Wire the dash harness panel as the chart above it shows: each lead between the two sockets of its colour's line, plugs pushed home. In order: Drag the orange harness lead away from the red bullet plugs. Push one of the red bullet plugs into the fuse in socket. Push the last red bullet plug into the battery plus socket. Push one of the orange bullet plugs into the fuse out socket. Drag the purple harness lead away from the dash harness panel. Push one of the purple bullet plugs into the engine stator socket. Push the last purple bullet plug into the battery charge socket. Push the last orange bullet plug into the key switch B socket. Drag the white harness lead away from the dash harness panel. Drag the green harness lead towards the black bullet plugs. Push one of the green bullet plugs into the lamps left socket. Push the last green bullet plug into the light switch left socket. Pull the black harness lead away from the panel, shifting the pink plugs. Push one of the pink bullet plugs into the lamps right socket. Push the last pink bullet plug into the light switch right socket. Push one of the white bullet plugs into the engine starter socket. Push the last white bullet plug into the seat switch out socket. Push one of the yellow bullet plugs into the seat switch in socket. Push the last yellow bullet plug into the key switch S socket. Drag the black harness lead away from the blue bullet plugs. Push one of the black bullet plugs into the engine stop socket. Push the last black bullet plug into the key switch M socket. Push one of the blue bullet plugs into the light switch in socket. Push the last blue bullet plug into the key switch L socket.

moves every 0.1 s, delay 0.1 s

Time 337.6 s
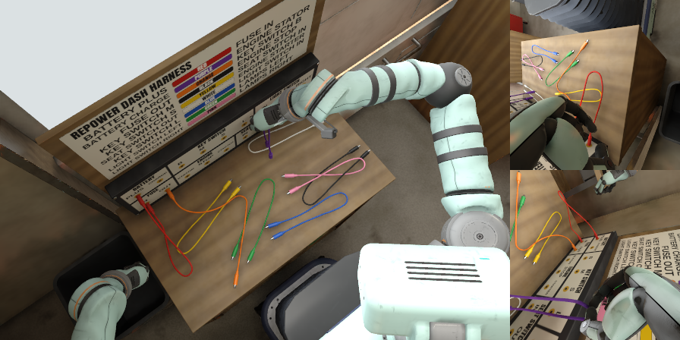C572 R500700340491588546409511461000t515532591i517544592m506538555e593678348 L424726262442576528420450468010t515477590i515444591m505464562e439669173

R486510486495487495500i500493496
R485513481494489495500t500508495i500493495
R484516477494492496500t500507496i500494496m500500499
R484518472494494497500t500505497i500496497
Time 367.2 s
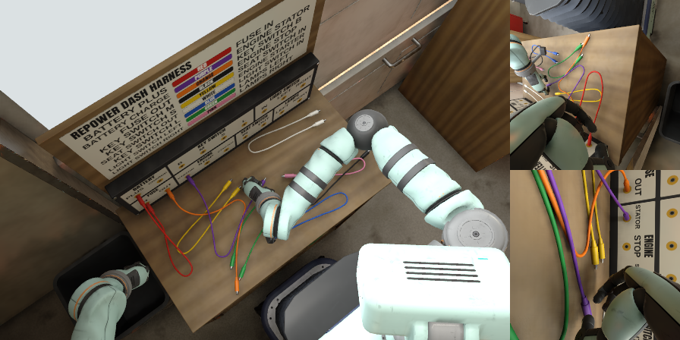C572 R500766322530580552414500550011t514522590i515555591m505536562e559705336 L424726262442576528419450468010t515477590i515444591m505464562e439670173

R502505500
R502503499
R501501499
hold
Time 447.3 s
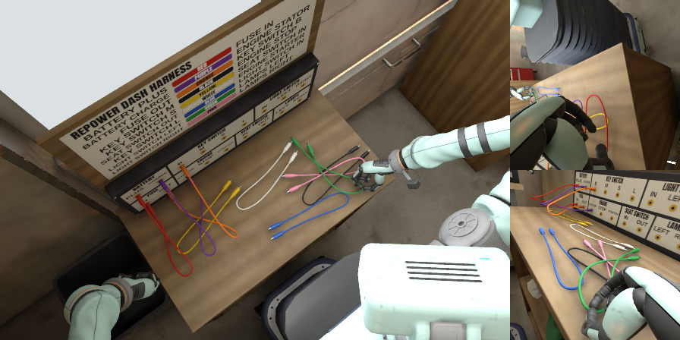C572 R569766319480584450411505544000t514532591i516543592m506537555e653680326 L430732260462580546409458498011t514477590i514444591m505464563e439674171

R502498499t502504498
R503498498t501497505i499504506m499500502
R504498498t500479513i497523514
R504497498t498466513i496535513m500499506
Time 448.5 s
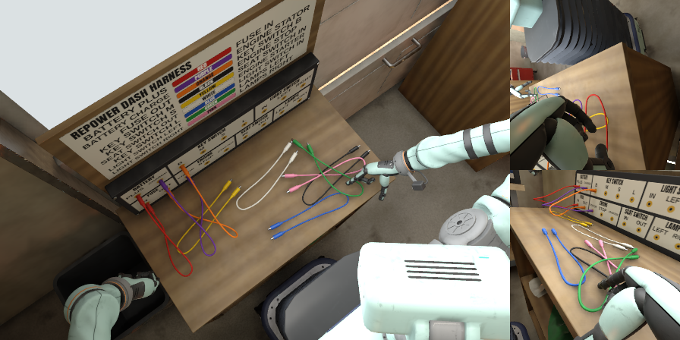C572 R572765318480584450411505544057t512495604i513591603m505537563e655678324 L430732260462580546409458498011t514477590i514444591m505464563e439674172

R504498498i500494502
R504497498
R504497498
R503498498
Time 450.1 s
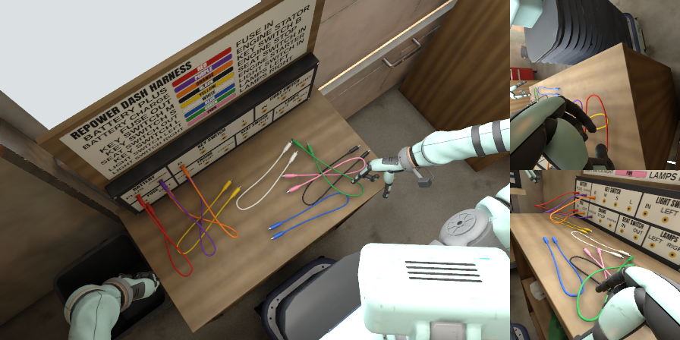C572 R572757317480584450411505545053t512495605i512584605m505537563e656671321 L430732260462580546409458498011t514477590i514444591m505464563e439674172

R501491499
hold
hold
hold
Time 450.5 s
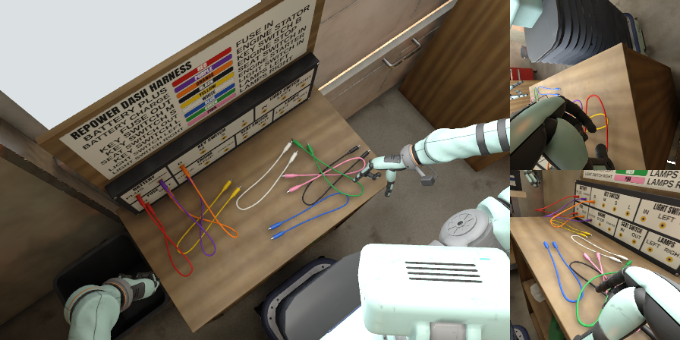C572 R572754317480584450411505544053t512495605i512584605m505537563e656668319 L430732260462580546409458498011t514477590i514444591m505464563e439674172

R501494500t500501500i500499500
R500489500499498500500t500506501i500495501m500500499
R498482500499494500500t500502500i500499500m500499500
R496475501499489499500t500502500i500498500
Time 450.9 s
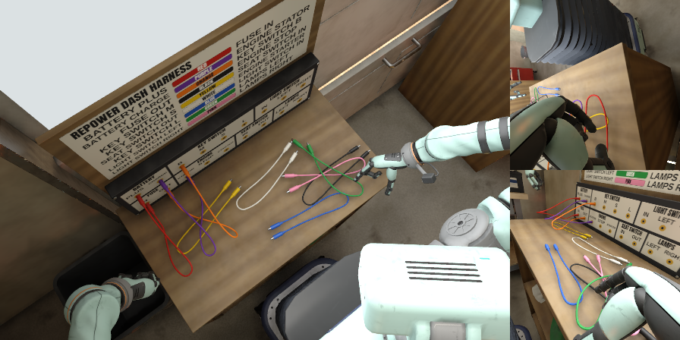C572 R572751318481584448409505542049t512498605i512581606m505537562e656666318 L430732260462580546409458498011t514477590i514444591m505464563e439674172

R493470502498483499500t500506501i500494501m500500498
R490467503498479499500t500501500i501500500m500501500
R489468503499476499500t500498499i500502499
R488470504501475499500t500496499m500500501
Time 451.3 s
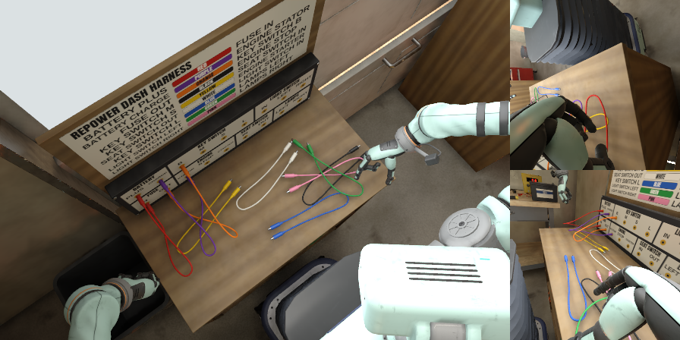C572 R569737319497583444402508516044t513501605i513579606m505537561e655666319 L430732260462580546409458498011t514477590i514444591m505464563e439674172

R486473505503474500500e482523527
R484477504504473502500
R481481504506471504500
R479484506508471506500
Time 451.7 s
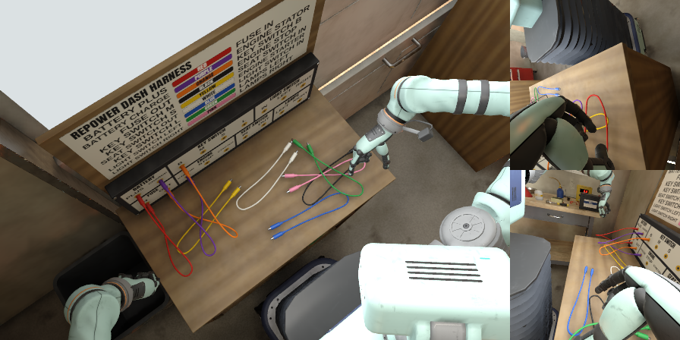C572 R564728321516585450402507481049t512497604i513582605m505537562e648675330 L430732260462580546409458498011t514477590i514444591m505464563e439674172

R477489506510472510500
R475493506511474514500 L501499499501500500500
R474495507512478518500 L501498499
R473497508513481522500 L501498499
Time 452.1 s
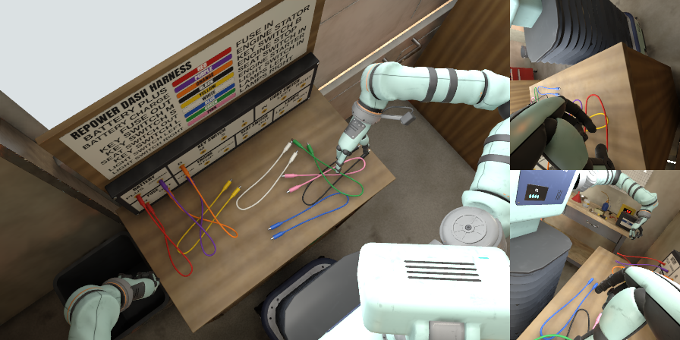C572 R553723325520594471418500442050t512497604i513582605m505537562e634684341 L430732260462580546409458498011t514477590i514444591m505464563e439674171

R473500509513487525500
R473503509513493526500
R474509509514499526500
R476515508515504525500e509520495
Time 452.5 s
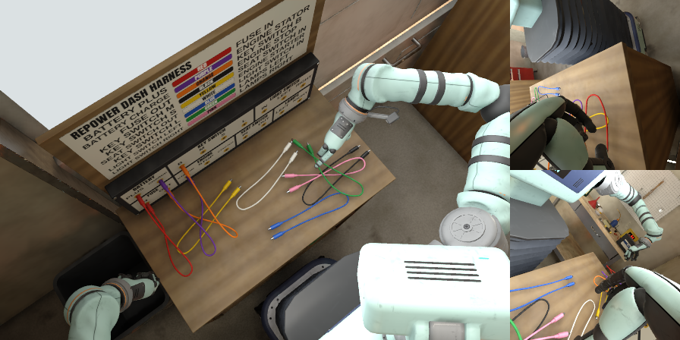C572 R538724330484599495436486425050t512497604i512582605m505537562e629692343 L430732260462580547409458498011t514477590i514444591m505464563e439674171

R480522507514508521500
R484526505513511517500
R487529504512512513500
R490531503511511510500
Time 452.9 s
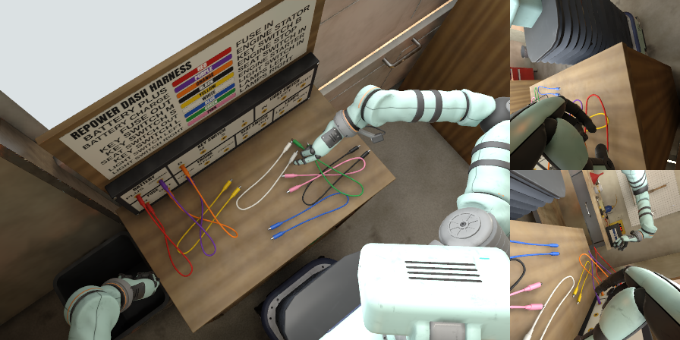C572 R528735334458589518432482429050t513497604i512582605m505537562e633701341 L430732260462580547409458498011t514477590i514444591m505464563e439674171

R492532501509510507500
R494532500508509505500
R497530500506507504500
R499527499504505503500
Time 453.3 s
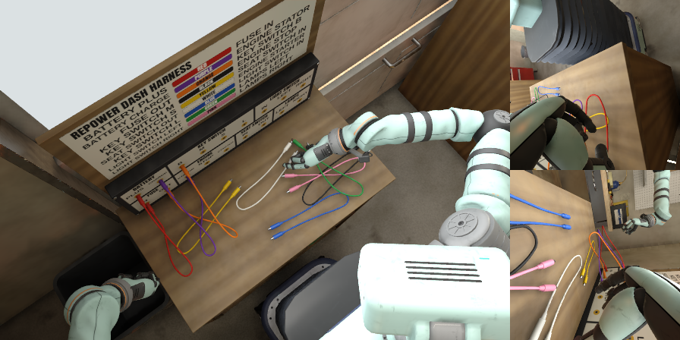C572 R523749336453581535424484437050t512497604i512582605m505537562e633711339 L430732260462580547409458498011t514477590i514444591m505464563e439674171

R500520499
R501512499501502500500
R501505499
hold
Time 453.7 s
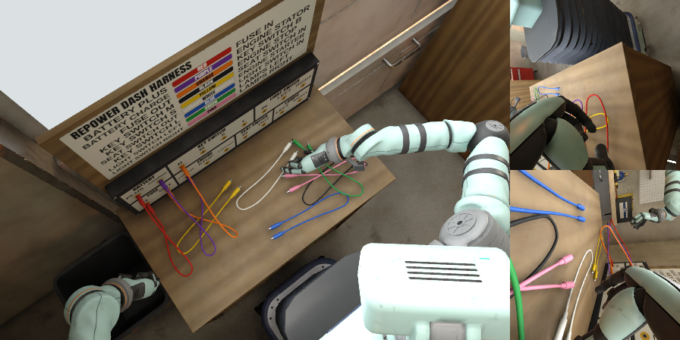C572 R523757336454579539422484439050t512497604i512582605m505537562e633719336 L430732260462580547409458498011t514477590i514444591m505464563e439674171

hold
R501504499
R501509499501499501500
R501512499
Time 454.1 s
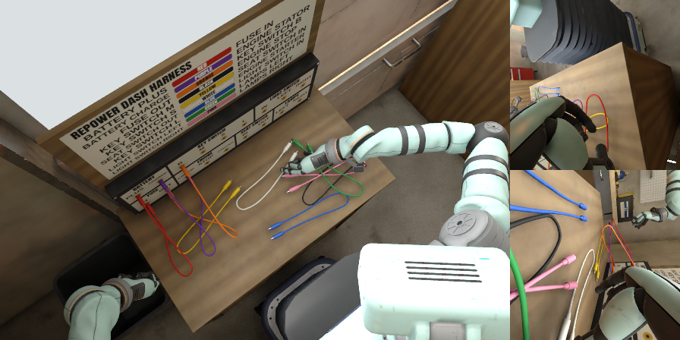C572 R523758336454579540422484440050t512497604i512582605m505537562e633720335 L430732260462580547409458498011t514477590i514444591m505464563e439674171

R502512500
R502510500
R503507501
R507503504
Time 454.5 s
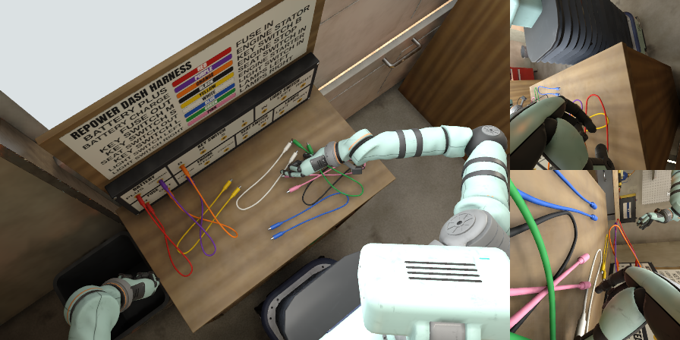C572 R523764336453579540423484439050t512497604i512582605m505537562e634723334 L430732260462580547409458498011t514477590i514444591m505464563e439674171

R512500508
R515500512t503499500
R517500513t503498500
R518499513t504498500
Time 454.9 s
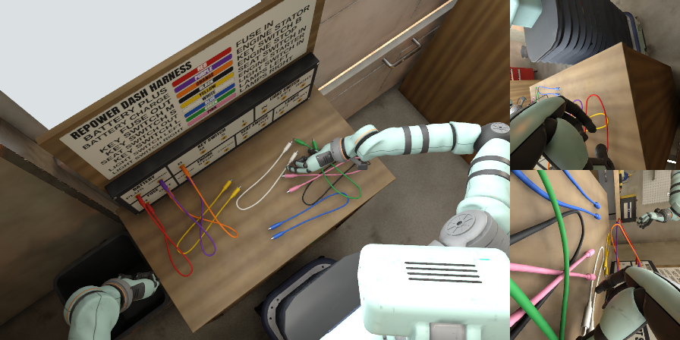C572 R528764339453578540423485439048t510499604i512582605m505537562e637719334 L430732260462580547409458498011t514477590i514444591m505464563e439674171

R518499513t504497500
R515500511t505497500
R512500508
R506498504
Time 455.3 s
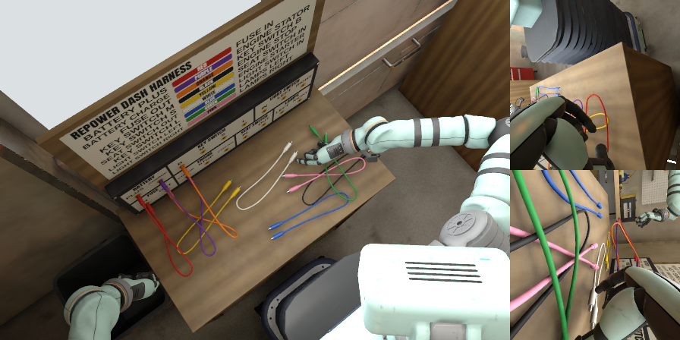C572 R535764345453578540423485439049t511498605i512582605m505537562e642711334 L430732260462580547409458498011t514477590i514444591m505464563e439674171

R500494500t505497499
R498485497
R498478496t500499500
R499484497t498501500
